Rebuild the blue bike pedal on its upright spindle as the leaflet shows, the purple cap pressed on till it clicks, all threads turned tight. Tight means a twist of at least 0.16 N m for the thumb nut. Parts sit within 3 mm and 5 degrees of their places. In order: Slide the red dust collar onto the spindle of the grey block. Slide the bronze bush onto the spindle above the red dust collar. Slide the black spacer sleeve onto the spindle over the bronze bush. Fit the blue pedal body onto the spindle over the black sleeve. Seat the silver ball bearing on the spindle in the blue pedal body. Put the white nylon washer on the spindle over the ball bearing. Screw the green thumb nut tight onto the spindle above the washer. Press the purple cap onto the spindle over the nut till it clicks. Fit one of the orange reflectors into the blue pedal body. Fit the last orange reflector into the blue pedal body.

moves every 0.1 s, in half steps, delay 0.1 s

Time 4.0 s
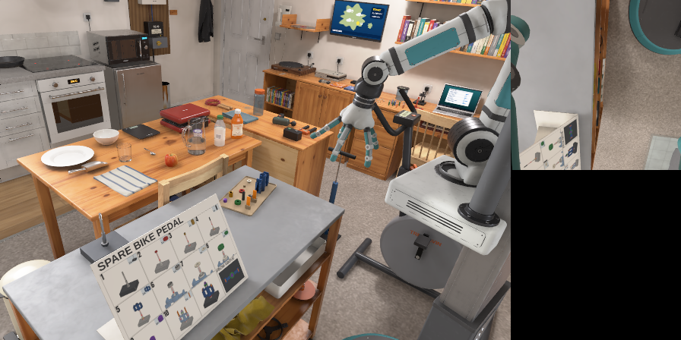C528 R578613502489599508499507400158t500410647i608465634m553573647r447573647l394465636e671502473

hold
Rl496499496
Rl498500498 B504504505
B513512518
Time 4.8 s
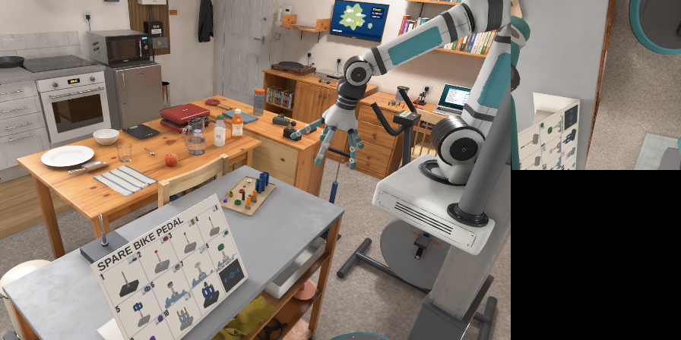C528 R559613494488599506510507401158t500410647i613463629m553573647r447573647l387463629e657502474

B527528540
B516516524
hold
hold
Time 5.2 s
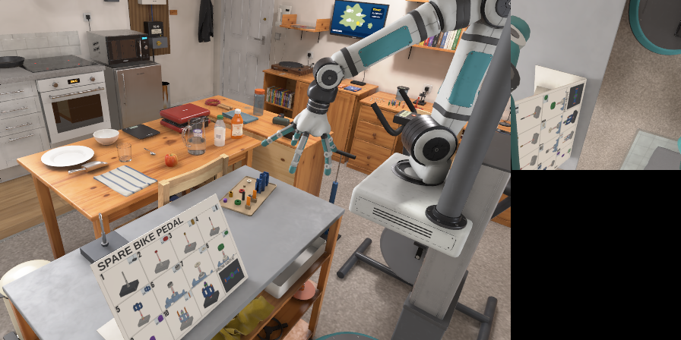C528 R541613483488599505520508402158t500410647i613463629m553573647r447573647l387463629e640502474

hold
hold
hold
hold
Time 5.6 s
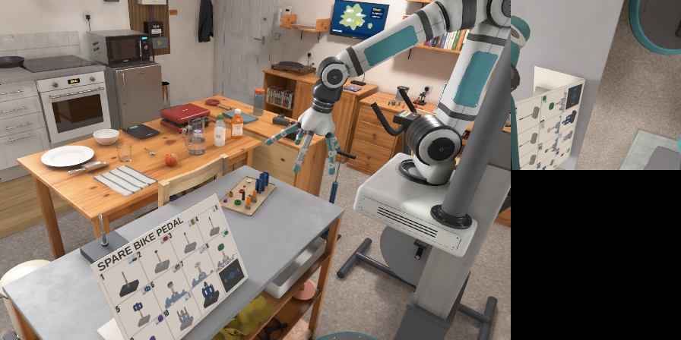C528 R544613484487599505519507402158t500410647i613463629m553573647r447573647l387463629e640502474

hold
hold
hold
R502506502e498508500
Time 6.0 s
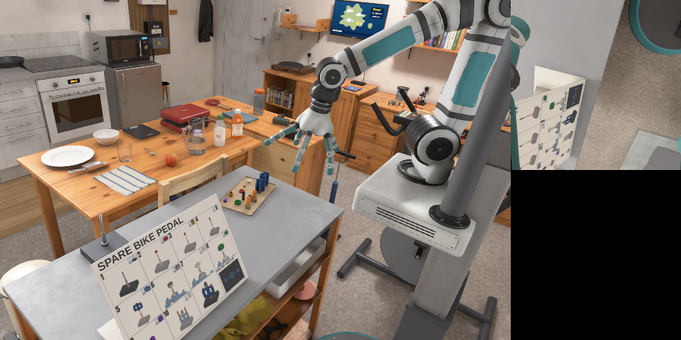C528 R543613483488599505519507402158t500410647i613463629m553573647r447573647l387463629e640502474

R502522500e498522500
R502538500e498536500
R502548502e496542500
R502550502e496542500
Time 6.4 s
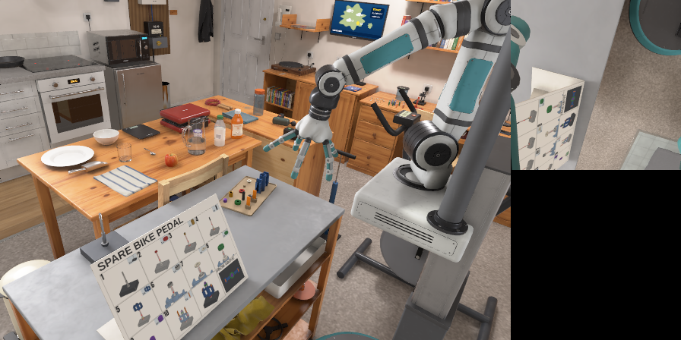C528 R543619483488599505519508402158t500410647i613463629m553573647r447573647l387463629e640506474

R502544502e498542500
R502540502e500542500
R502540502e500542500
R502540502e500542500
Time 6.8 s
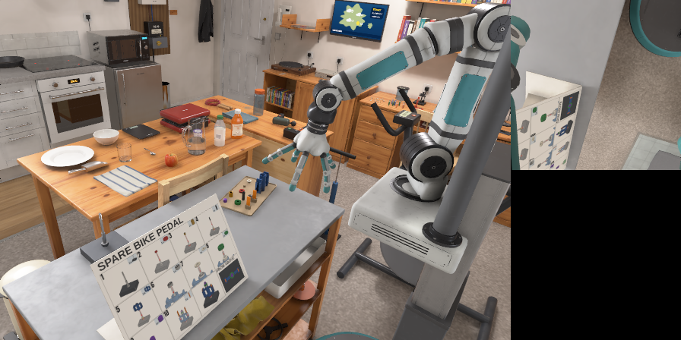C528 R543628483488599505519507402158t500410647i613463629m553573647r447573647l387463629e639516474

R502534502e504542500
R502522502e508538499
hold
hold
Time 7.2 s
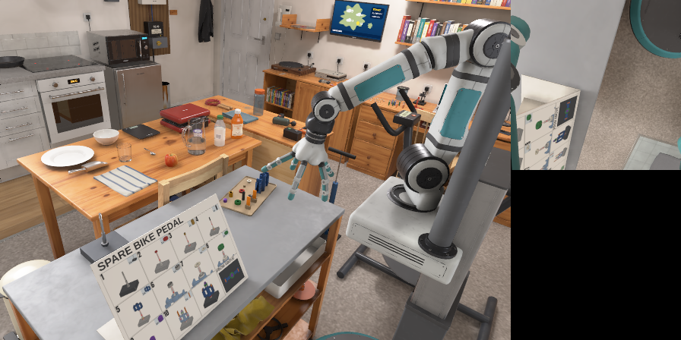C528 R543636484488599505519507402158t500410647i613463629m553573647r447573647l387463629e640524474

R502498500
hold
hold
R502502516498506500500t500503500m498498500r502498500
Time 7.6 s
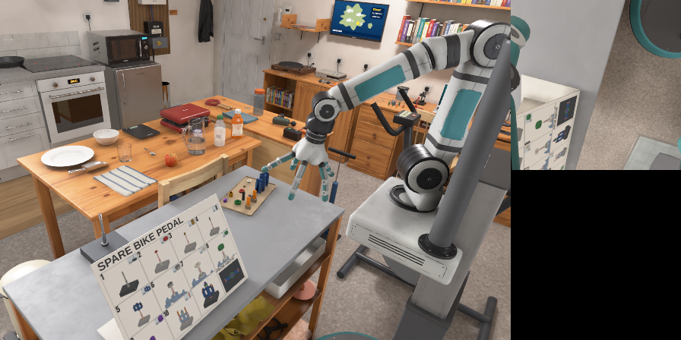C528 R543635483488599505519508402158t500410647i613463629m553573647r447573647l387463629e640525474

R500506534498514500500t500506500m496495500r504495500
R497510558496524500500t500509500m495493500r505493500
R495514578496534500500t500510500m494492500r506492500
R494518590494542499500t500509500m494492500r506492500
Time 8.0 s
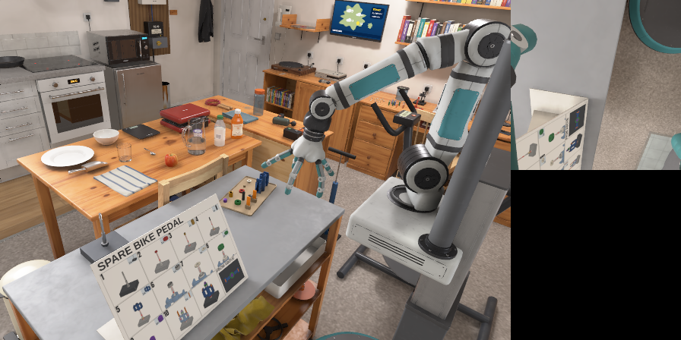C528 R542637492489599504506505400148t500418647i613463629m548566647r452566647l387463629e637525473

R493520596494546499500t500507500m494491500r506491500
R495520598496548500500t500505500m494491500r506491500
R495518598496552498500t500505500m494491500r506491500
R495518598494554497500t500506500m494491500r506491500
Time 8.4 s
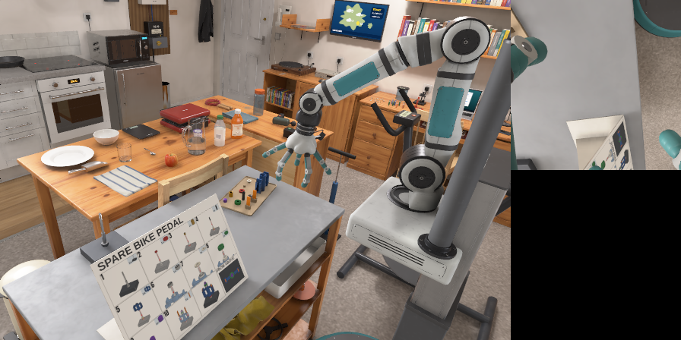C528 R541641512491600503472500404124t500428647i613463629m540556647r460556647l387463629e626524475

R495520598494554497500t500507500m494491500r506491500
R495520598496556498500t500508500m493491500r507491500
R495518596498556498500t500508500m493491500r507491500
R495518596498556498500t500509500m493491500r507491500
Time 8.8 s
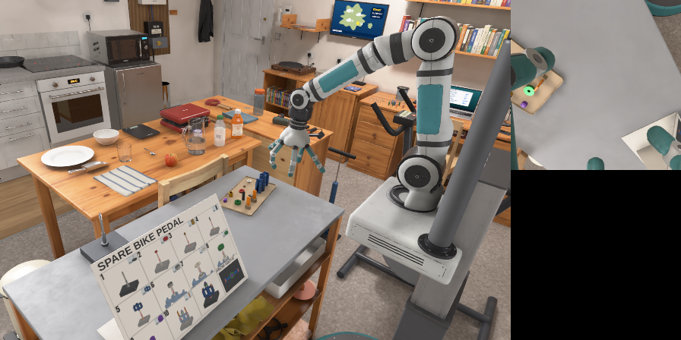C528 R539645531494600502440498420104t500435647i613463629m534546647r466546647l387463629e614525484

R497518596496556498500t500508500m493491500r507491500
R497518596496554498500t500508500m493490500r507490500
R495518596498552498500t500509500m493490500r507490500
R495518596500550498500t500510500m493490500r507490500
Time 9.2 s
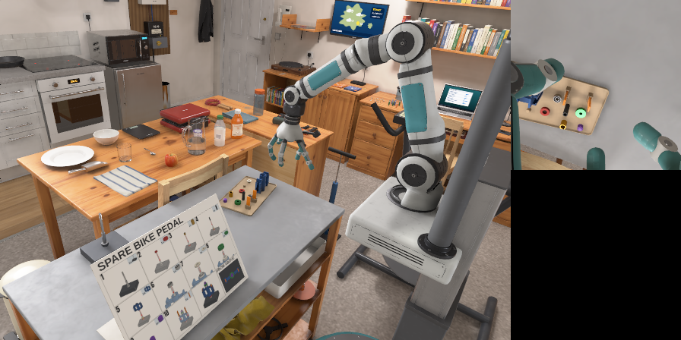C528 R537650554497600500410497456075t500447647i613463629m525534647r475534647l387463629e603530496

R495518594500548496500t500511500m493490500r507490500
R498516590498544496500t500511499m493491499r507491499
R497514582500538498500t500511499m496495499r504495499
R497512562500528500500t500511500m497496500r503496500
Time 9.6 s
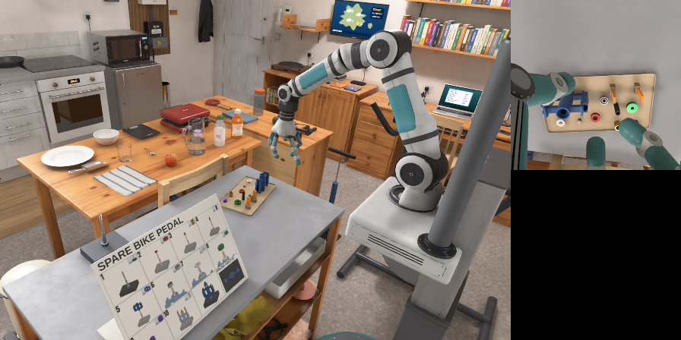C528 R536654574500600499401500490048t500460647i613463629m516523647r483523647l387463629e595537509

R499506540500518500500t500511500m499498500
R502502518t500502499m498497499r502498499
R502500504502502500500t500510495i498501502m493491495r507491495l504501504
Rt500502500i500500499m500499500r500500499l500500501
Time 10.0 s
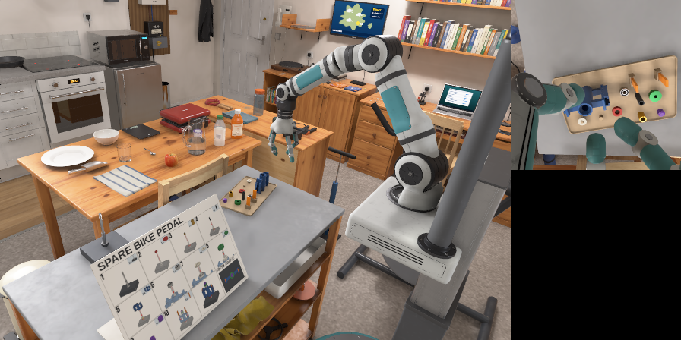C528 R535656582500600499400500501036t500470646i613463629m514520646r486520646l387464629e593542515

Ri500500499m502502501r498502501
Rt500499502i501500499
Rt500502499m499499499r501498499
R504498498t500510495i498501502m494492496r506492496l502500502
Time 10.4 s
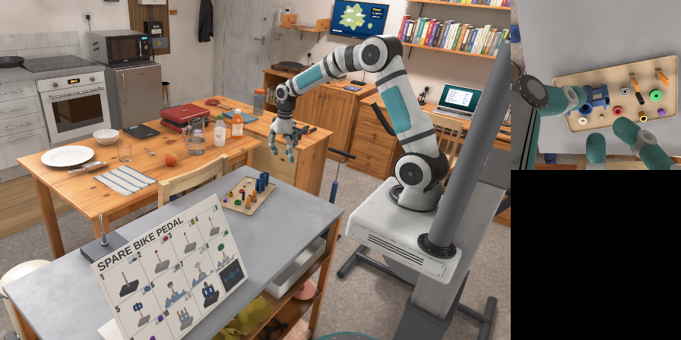C528 R535656582500600500400500501034t500473646i613463629m514519646r486520646l388464630e593542515

R504496496t500501501i500500501m501501501r499501501l499499499
Rt500501500i499500501m499500500r500500501l499500499
R502498498t500496503i501499499m503505502r496505502l498500498
Rm502503501r498503501
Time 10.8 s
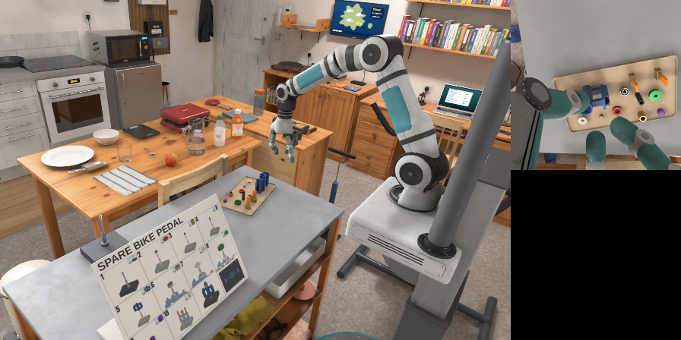C528 R536656582500600500400500501028t500477645i612464630m513517645r487517645l388464630e593541515

hold
R496504502500498500500
R485514504500494500500
R469530509500488500500
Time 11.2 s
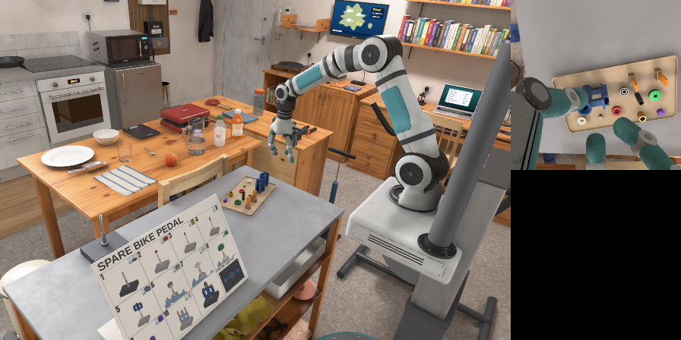C528 R535656582500600500400500501033t500475646i613463629m514520646r486520646l387464629e592542515

R450548514500480500500
R437562519500474500500
R431568520500470502500
R431570520502468502500
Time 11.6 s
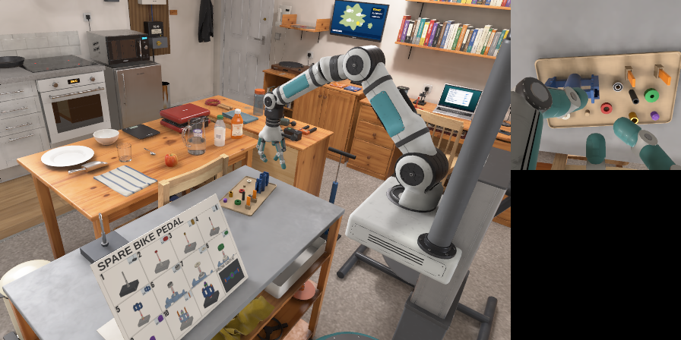C528 R523668585501600499401501484033t500475646i613463629m514520646r485520646l387464629e584551521

R433572519502466502500
R436574517502464502500
R435576519502466502500
R440578517502468500500
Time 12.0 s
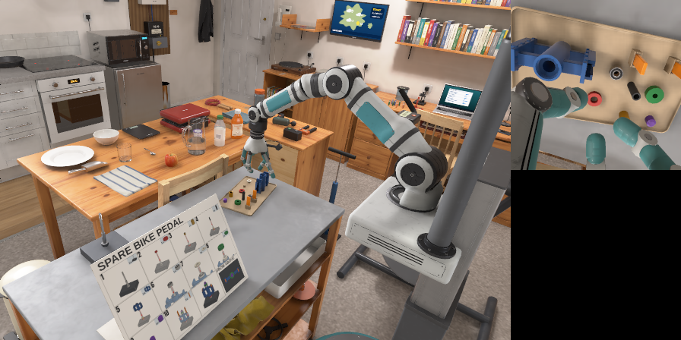C528 R510682589500600500407500463033t500475646i613463629m514520646r485520646l387464629e573567528

R448580514500472500500
R463570510500478502500
R481550506502484502500
R496526504502492502500
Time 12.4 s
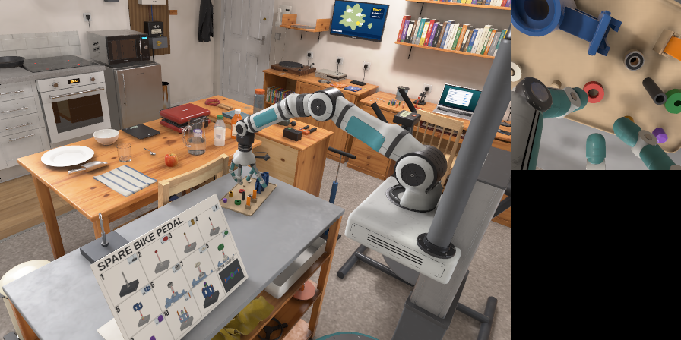C528 R498700592501600499418500443033t500475646i613463629m514520646r485520646l387464629e564587532

hold
R502500500
R502498500
hold
R502504500
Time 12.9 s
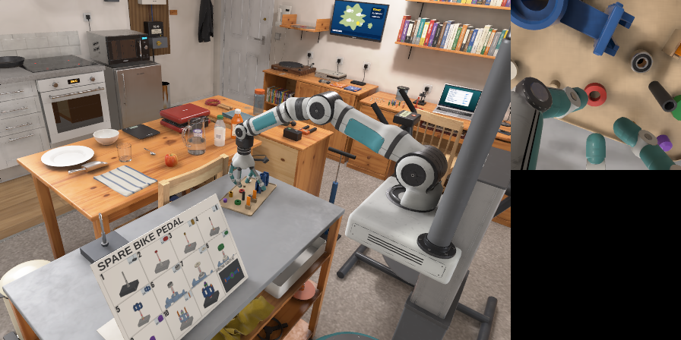C528 R497703593500600500419500441033t500475646i613463629m514520646r485520646l387464629e563590532

R504518500
R504530500
R504534500
R502534498
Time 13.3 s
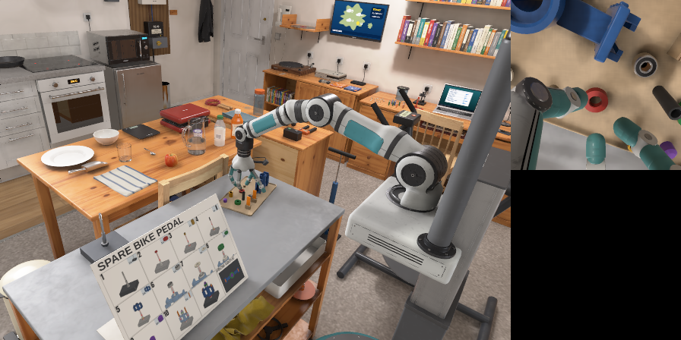C528 R497706593500600500419500441033t500475646i613463629m514520646r485520646l387464629e563593533

R502528498
R502518498
hold
R504502500
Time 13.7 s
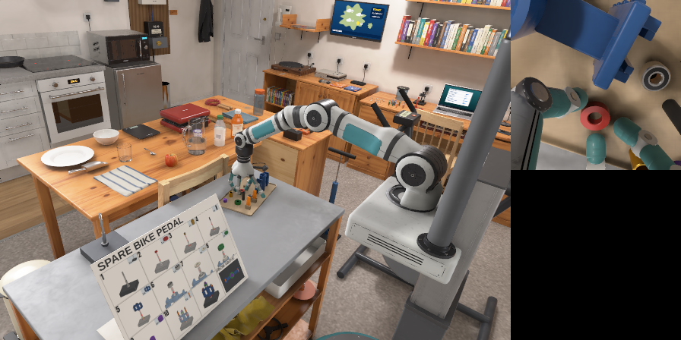C528 R497713593500600500419500441033t500475646i613463629m514520646r486520646l387464629e562598534

hold
hold
Rt500503500m499498500r501498500
Rt500504500m498497500r502496500
Rt500504500
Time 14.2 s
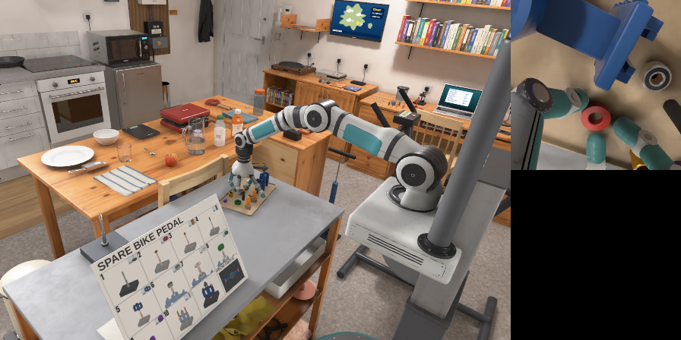C528 R497713593500600500419500441031t500477646i613463629m514519646r486519646l387464629e562598534

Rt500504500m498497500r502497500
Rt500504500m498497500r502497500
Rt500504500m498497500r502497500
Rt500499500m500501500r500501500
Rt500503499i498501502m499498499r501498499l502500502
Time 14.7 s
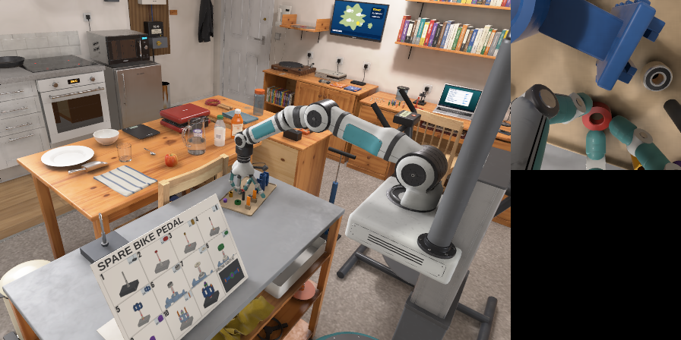C528 R497712593500600500419500441023t500481647i613463629m512516647r489516647l387464629e562598534

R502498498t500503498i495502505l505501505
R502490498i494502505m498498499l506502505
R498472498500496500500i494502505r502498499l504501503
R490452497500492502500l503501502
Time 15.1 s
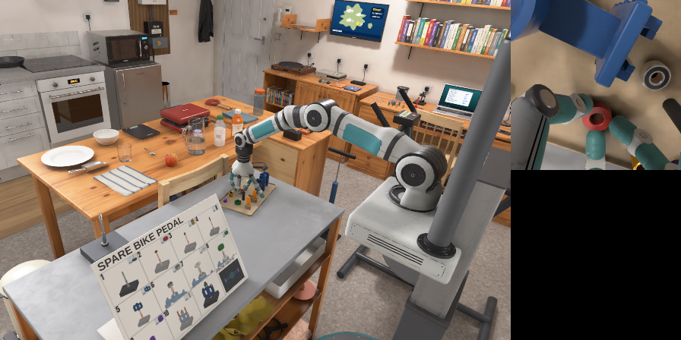C528 R497712593500600500419500441023t500482646i608465634m512516646r488516646l392465634e562597534

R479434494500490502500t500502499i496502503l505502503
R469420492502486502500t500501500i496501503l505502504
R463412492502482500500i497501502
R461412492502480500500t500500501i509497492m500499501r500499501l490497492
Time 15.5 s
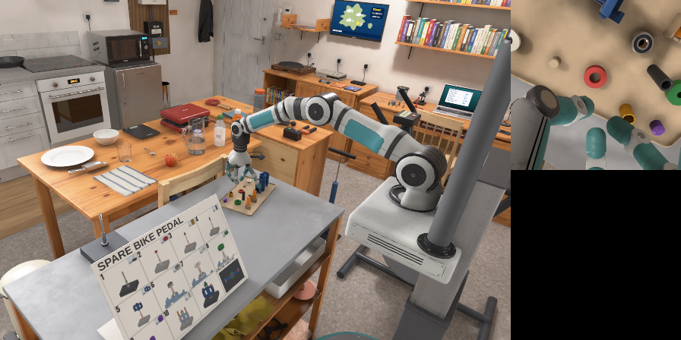C528 R491697592499600501425500434018t500484645i603466637m510515645r490514646l397467637e562591531

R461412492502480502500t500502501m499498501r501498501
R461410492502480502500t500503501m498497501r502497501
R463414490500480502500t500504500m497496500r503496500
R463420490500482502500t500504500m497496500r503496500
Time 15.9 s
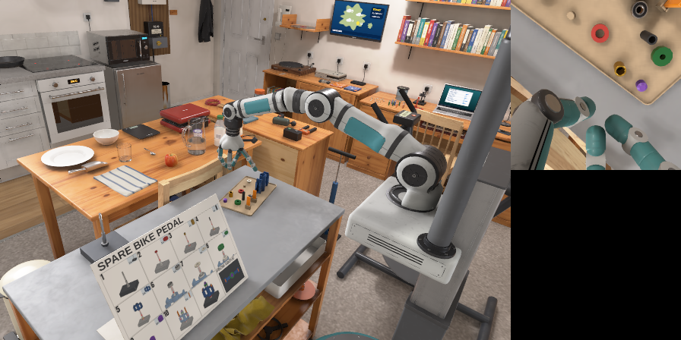C528 R482678590498600502436500423014t500486646i612464630m509513647r491512647l388464630e561587528

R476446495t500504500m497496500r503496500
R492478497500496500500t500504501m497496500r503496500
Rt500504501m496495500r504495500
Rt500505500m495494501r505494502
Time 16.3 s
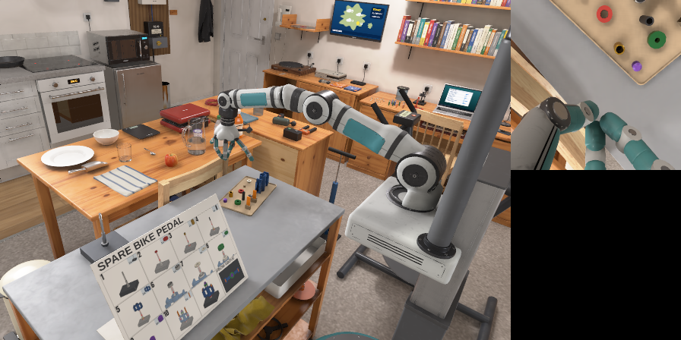C528 R477669589497600502441500419004t500491647i612463629m507509647r493508648l387464629e559588527

Rt500498499m497497501r503497501
R512510501500502500500t500493499m501504498r499504497
R520526502t500490500m505510499r498505495
R534548504498506500500t500489500m505511498r494511496
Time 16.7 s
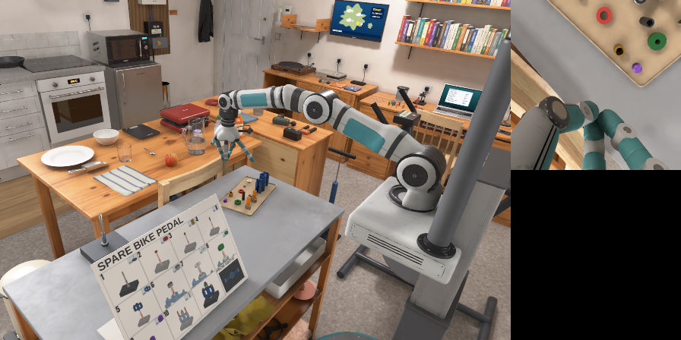C528 R478671589498600502441500420004t500489646i612463629m507507648r494505650l387464629e559588527

R543568507498510500500t500489500m507512499r491514500
R551580510498512498500t500492500m505507499r493510500
R553584510498512498500
R551582508498512498500
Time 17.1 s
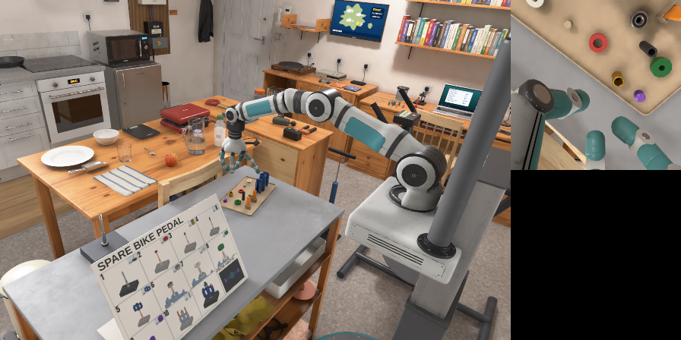C528 R487686591499600500435500424031t500476646i612463629m514519647r486518647l387464629e561587529

R549576508500512498500
R538558504500508500500
R524536503500504500500
R512514501
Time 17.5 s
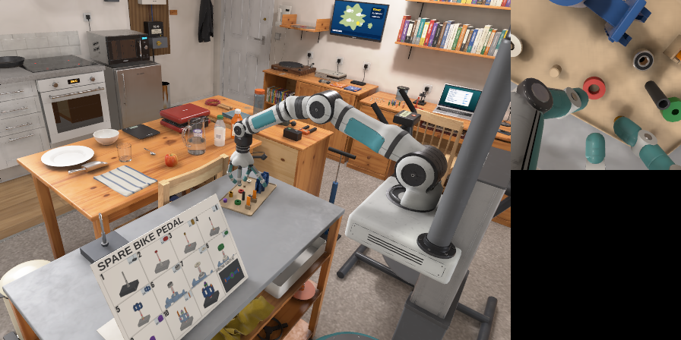C528 R496701592500600500430500429033t500476647i612463629m514520647r485519646l387464629e563589532

hold
hold
R502510500500502500500
R502524502500504500500
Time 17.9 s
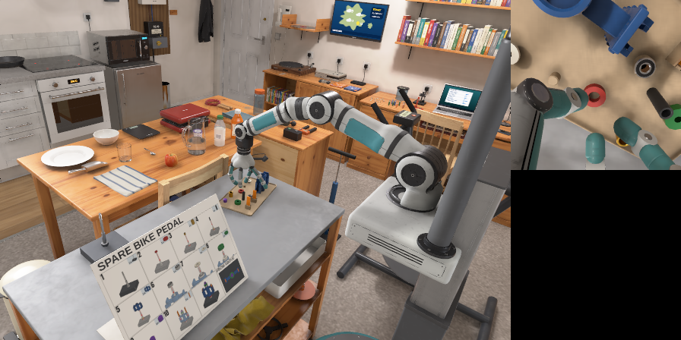C528 R497703592500600500430500429033t500476647i612463629m514520647r485520646l387464629e563590532

R502534502500504500500
R502534500
R504532500500502500500
R502524500
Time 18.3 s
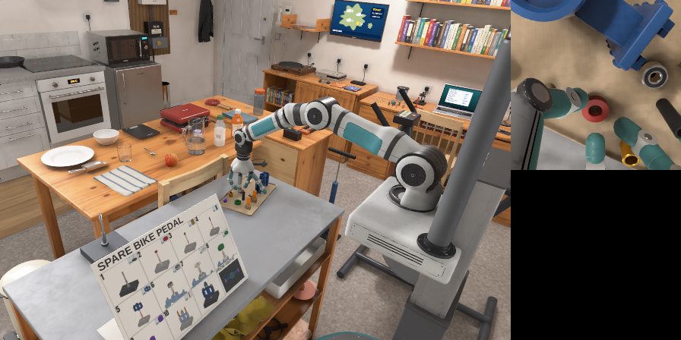C528 R497709592500600500428500431033t500476647i612463629m514520647r485520646l387464629e562595533

R502514498
hold
hold
Rt500503500m498498500r502498500
Rt500505500m497496500r503497500
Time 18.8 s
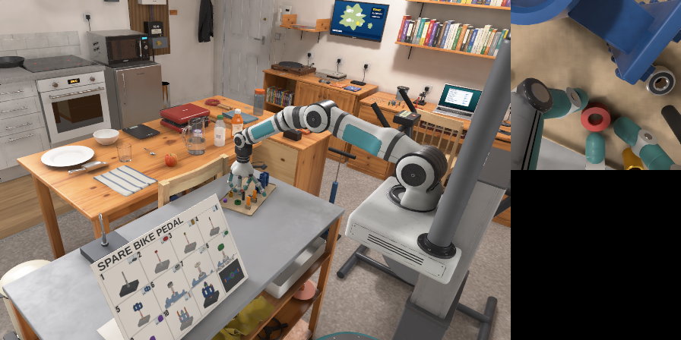C528 R497713592500600500428500431033t500476647i612463629m515519646r485519646l387464629e562598533

Rt500505500r503497500
R504500500t500505500m497496500r503496500
Rt500505500m497496500r503496500
Rt500501500m499500500r500499500
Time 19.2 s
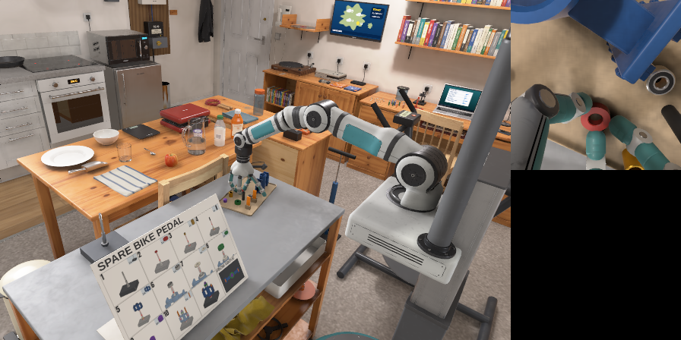C528 R497712593500600500428500431023t500481647i612463629m512516647r488516647l387464629e562598533

Rt500503498i500500501m498497498r502497498l502500502
Rt500505496i497501503m497496497r503496497l506502505
Ri494502505
Rt500506497i494502505m497496498r503496498l506502505
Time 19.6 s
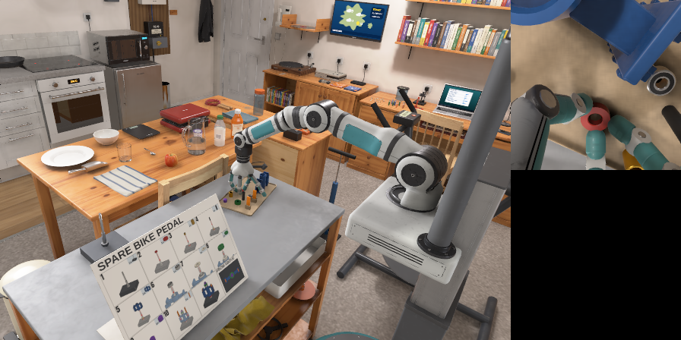C528 R497713593500600500428500431022t500482646i611464631m511515646r489516646l391465632e562598533

Rt500506498i494502505l506502505
Ri494502505l506502505
Ri494502504l506502504
Ri494502504l506502504
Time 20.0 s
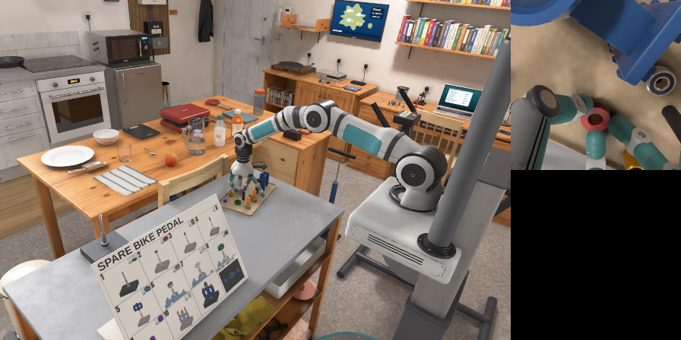C528 R497713593500600500427500431022t500482646i604466637m511515646r489516646l397467638e562598533

R502502498i494502504l506502503
Ri494502504l506502503
R502498498i494502504l505501503
R502494498
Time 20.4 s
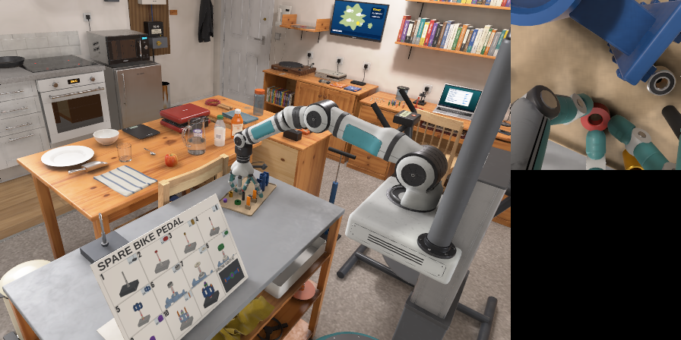C528 R497712593500600500427500431022t500482647i597469641m511515646r489516646l405469642e562598533

R502490498
R502486500
R504480500
R504478500
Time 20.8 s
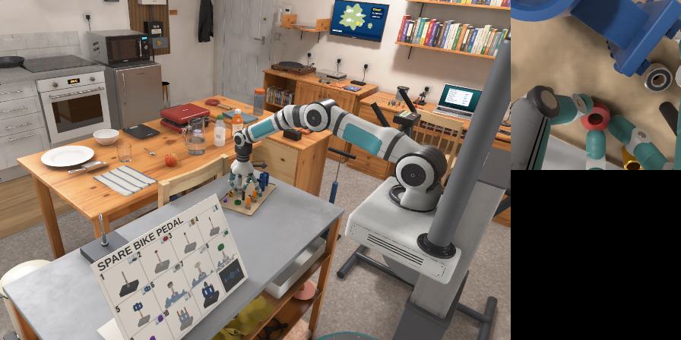C528 R496711592500600500428500431022t500482647i593470643m511515647r489516647l407469643e562597533

R502476500
R502482498
R502488498
hold
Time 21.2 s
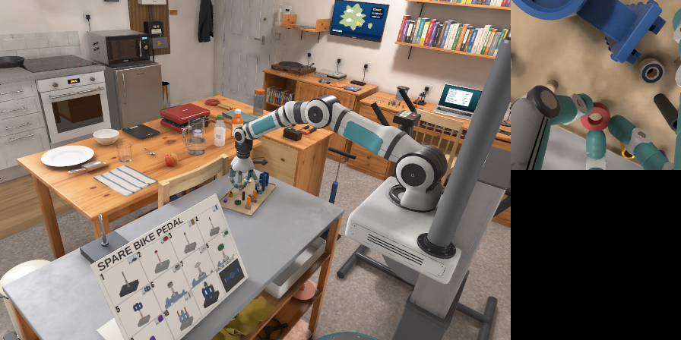C528 R497707592500600500428500431022t500482647i593470643m511515647r489516647l407469643e563594533

hold
hold
R498488500500496500500
R490472499500492502500
R476448495502486502500
